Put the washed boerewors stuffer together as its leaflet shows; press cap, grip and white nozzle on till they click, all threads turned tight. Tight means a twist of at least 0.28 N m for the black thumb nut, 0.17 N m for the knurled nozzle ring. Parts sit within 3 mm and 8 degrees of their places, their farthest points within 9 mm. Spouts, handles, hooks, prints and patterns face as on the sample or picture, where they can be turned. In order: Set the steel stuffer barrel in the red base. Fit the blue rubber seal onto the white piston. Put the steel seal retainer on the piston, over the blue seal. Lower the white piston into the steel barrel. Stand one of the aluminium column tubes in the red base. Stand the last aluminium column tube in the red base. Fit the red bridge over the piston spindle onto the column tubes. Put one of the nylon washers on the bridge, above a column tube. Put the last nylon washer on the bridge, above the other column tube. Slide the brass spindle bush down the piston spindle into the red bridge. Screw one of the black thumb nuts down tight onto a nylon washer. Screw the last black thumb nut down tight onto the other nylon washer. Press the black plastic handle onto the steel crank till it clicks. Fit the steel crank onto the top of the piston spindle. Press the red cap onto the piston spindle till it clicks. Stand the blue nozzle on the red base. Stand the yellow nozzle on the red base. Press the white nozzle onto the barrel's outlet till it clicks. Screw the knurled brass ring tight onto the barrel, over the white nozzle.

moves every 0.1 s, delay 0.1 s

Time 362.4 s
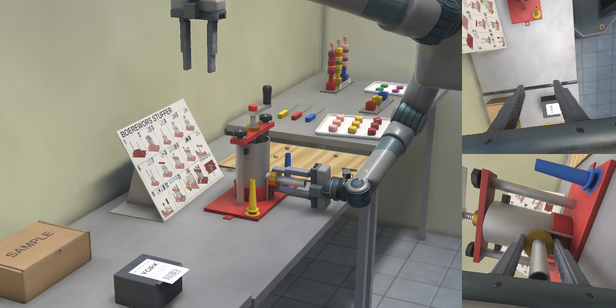C519 R533707788411501546504600507055e641668815 L481605705500600500589500454057e523535631

R501499500492500504500
R501499500494500503500
hold
R501499500497500502500
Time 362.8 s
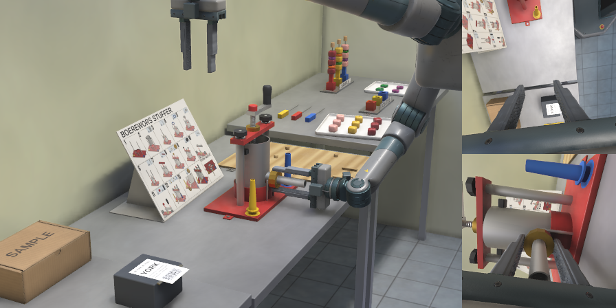C519 R533707788411501546499600498055e641668815 L481605705500600500589500454057e523535631

R501499500497500502500
hold
R501499500497500501500
Re496499501
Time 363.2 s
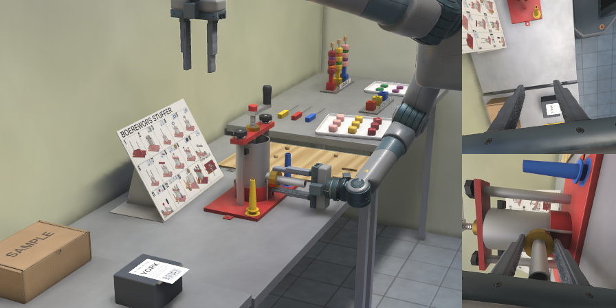C519 R533707788411501546498600495055e642668815 L481605705500600500589500454057e523535631

R501499500497500502500
hold
R501499500497500502500
hold
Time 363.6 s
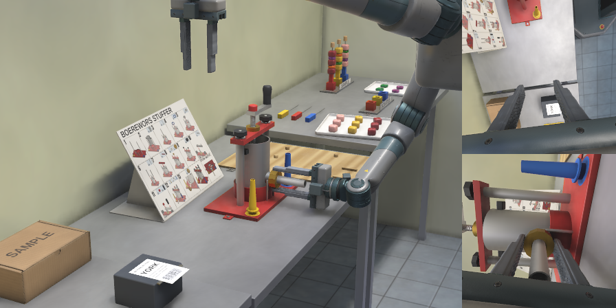C519 R533707788411501546497600493055e641668815 L481605705500600500589500454057e523535631

R501499500497500501500
hold
R501499500497500502500
hold
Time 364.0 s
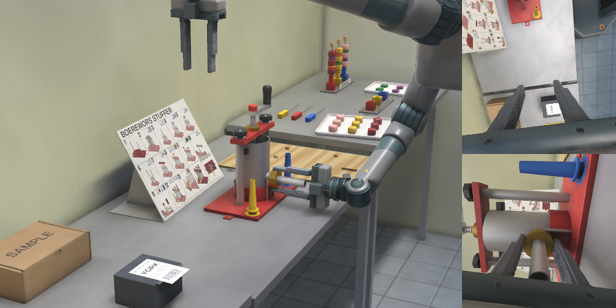C519 R533707788411501546496600491055e641668815 L481605705500600500589500454057e523535631

R501499500497500502500
hold
R501499500497500502500
R501499500496500502500
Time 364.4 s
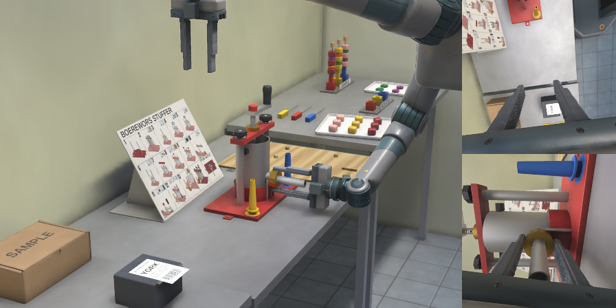C519 R533707788411501546495599489055e641668815 L481605705500600500589500454057e523535631

R501499500495500503500
R501499500495500503500
R501499500494500503500
R501499500494500503500
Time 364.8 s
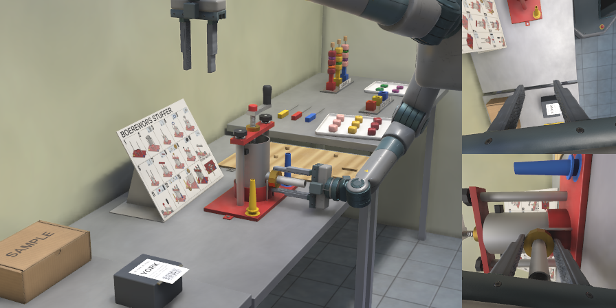C519 R533707788411501546493599485055e642668815 L481605705500600500589500454057e523535631

R501499500500500500500
hold
hold
hold
